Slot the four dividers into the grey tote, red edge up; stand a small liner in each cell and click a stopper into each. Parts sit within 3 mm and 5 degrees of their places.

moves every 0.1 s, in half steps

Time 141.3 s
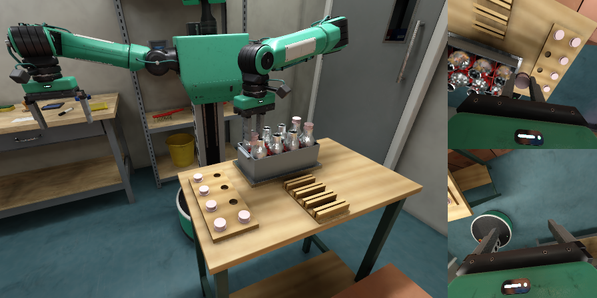C528 R384554396500600500404500471110e334498475 L522569397500600499414500449030e594503456

L569496592
L570496593
L571496593e578492570
L571496593e576496575
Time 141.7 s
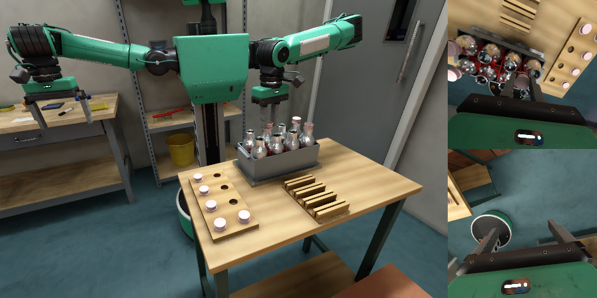C528 R384554396500600500404500471110e334498475 L537568416500600499414500449030e612501470

L569496592e571500577
L563496583e560502573
L552498571e550504565
L537500551e532504545
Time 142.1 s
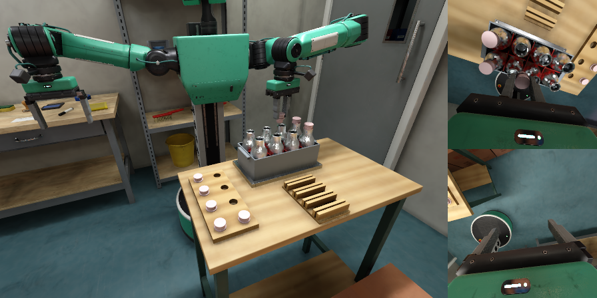C528 R384554396500600499404500471110e334498475 L550567433500600500414500449030e626502486

L523498531
L511498515
hold
hold
hold
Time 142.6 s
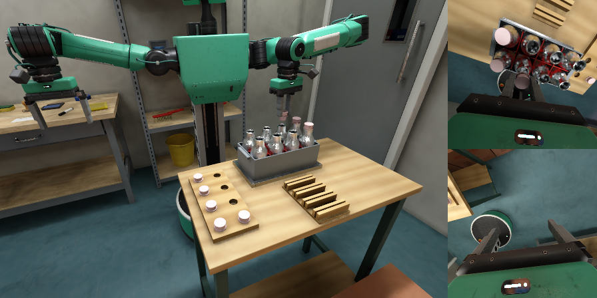C528 R384554396500600500404500471110e334498475 L553567437500600500414500449030e628502490

hold
L499514503
L499526503
L499534503
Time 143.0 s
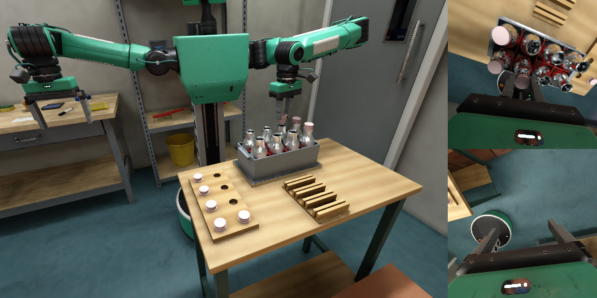C528 R384554396500600500404500471110e334498475 L552571437500600500414500449030e628503490

L501534502
L501534502
L501532502
L502528504
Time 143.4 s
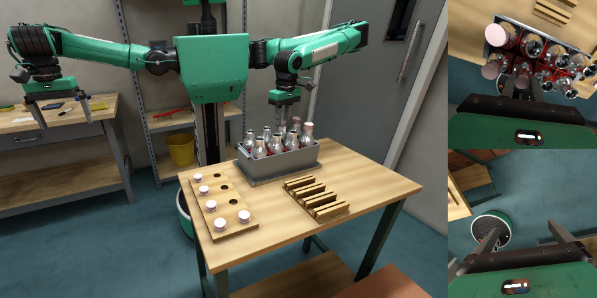C528 R384554396500600499404500471110e334498475 L552576436500600500414500449030e628507488

L502530504
L502532504
L502530504
L502518504
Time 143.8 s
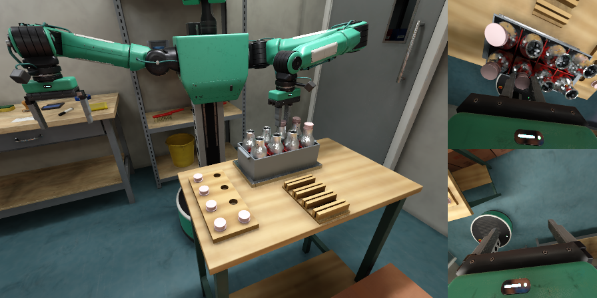C528 R384554396500600499404500471110e334498475 L552577436500600499414500448030e628507488

L502506504
L502504504
hold
hold
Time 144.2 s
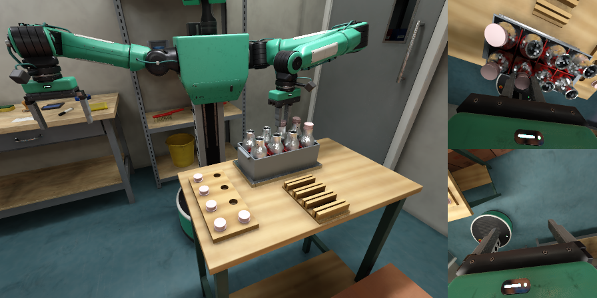C528 R384554396500600499404500471110e334498475 L552577436500600500414500448030e628507488

hold
L502504504501500502522
Le501494502
hold
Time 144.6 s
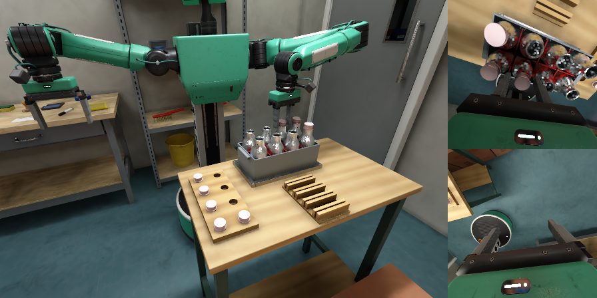C528 R384554396500600500404500471110e334498475 L552577437500600500414500448052e628507489

hold
L502496504
L502490504
L501480502
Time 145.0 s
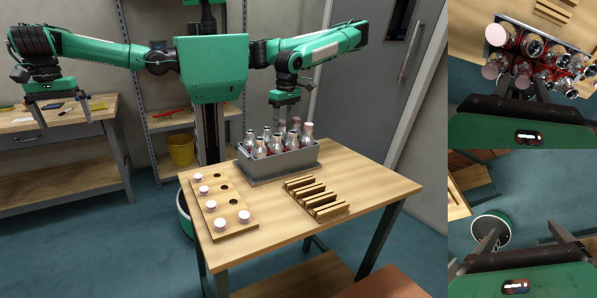C528 R384554396500600499404500471110e334498475 L552576437500600500414500449052e628506489

L501470502
L501464502
L502470504
L502480504
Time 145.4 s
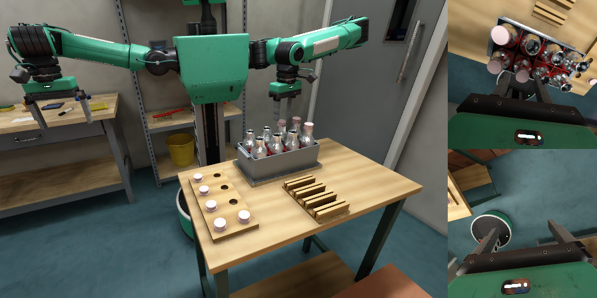C528 R384554396500600500404500471110e334498475 L552570437500600500414500449052e628503490

L501490502
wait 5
L502500504
hold
hold
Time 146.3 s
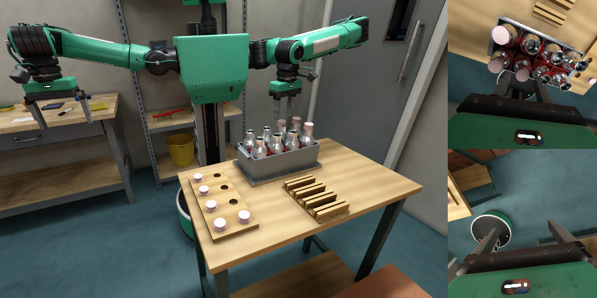C528 R384554396500600500404500471110e334498475 L552569437500600500414500449052e628503490

hold
B502500495
B509502481
B517503463
